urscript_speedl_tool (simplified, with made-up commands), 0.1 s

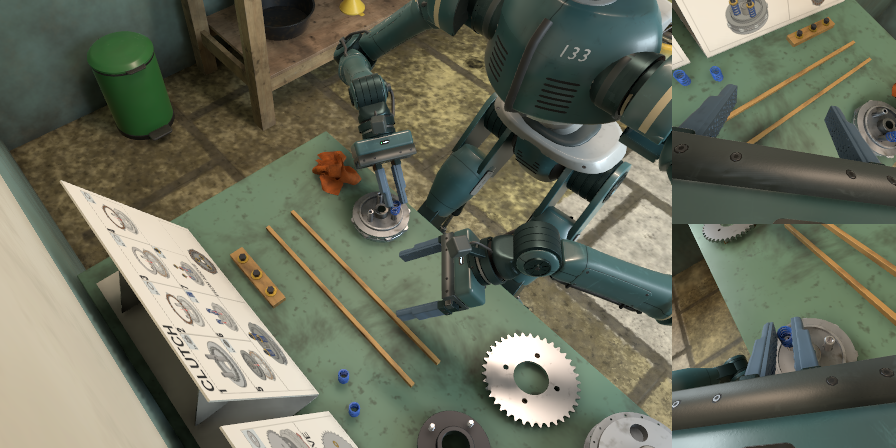R 114 815 642, 25 56 -79, -96 1 -29, 17. L 114 762 430, -78 61 9, 11 0 99, 97. Base. Camera 889, 0 81 58, 100 0 0

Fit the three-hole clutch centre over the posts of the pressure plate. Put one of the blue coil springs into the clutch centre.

right: speedl(in_tool([-0.054, 0.003, 0.035, 0.00, 0.00, 0.00]), a=5)
right: rq_move(255)
left: speedl(in_tool([0.000, 0.000, 0.000, 0.00, 0.00, 0.00]), a=5)
left: rq_move(30)
set_base([0.000, 0.000, 0.00])
